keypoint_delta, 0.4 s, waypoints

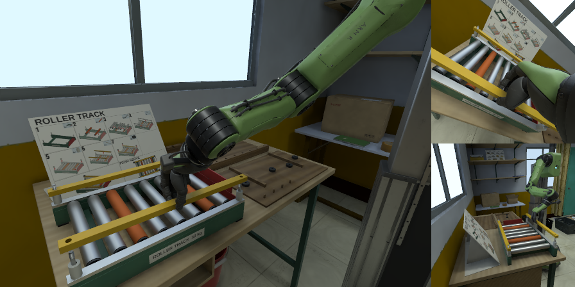R -80 300 436, -2 100 3, -60 -4 80, 15, tips 15 31 124, 23 60 125, 7 61 125, -10 43 56. Base. Camera 445, 1 34 94, 100 -4 0

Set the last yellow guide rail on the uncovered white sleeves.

R500510500493500509509501486t504520494i498486495m499492496r500500500 B500500500
